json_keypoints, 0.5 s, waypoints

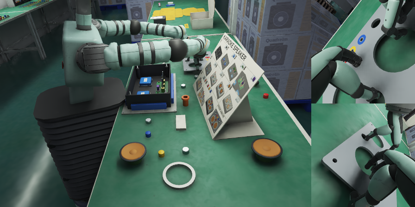R 630 27 22, 0 1 -100, 35 94 0, 36, tips 12 6 94, 13 71 94, 5 37 56. L 674 147 15, -4 2 -100, -94 35 4, 55, tips 13 -5 105, 17 -72 105, 4 -72 106. Base. Camera 94 -1105 612, 20 82 -54, 95 -29 -9
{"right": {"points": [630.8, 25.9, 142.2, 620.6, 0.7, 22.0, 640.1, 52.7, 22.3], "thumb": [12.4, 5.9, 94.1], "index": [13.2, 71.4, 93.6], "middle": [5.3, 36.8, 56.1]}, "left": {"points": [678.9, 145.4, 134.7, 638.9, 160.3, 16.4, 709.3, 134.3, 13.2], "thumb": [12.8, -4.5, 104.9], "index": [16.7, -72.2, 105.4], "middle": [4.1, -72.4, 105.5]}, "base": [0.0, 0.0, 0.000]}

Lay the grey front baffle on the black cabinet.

{"right": {"points": [630.5, 26.6, 164.6, 620.7, 0.7, 44.7, 640.0, 51.9, 44.5], "thumb": [12.4, 6.7, 93.0], "index": [13.1, 72.1, 93.5], "middle": [5.3, 36.8, 62.1]}, "left": {"points": [678.0, 146.9, 134.9, 646.0, 158.7, 15.9, 702.7, 137.6, 14.0], "thumb": [13.6, -18.9, 104.6], "index": [17.1, -63.9, 105.2], "middle": [3.8, -67.5, 105.0]}, "base": [0.1, 0.1, 0.001]}
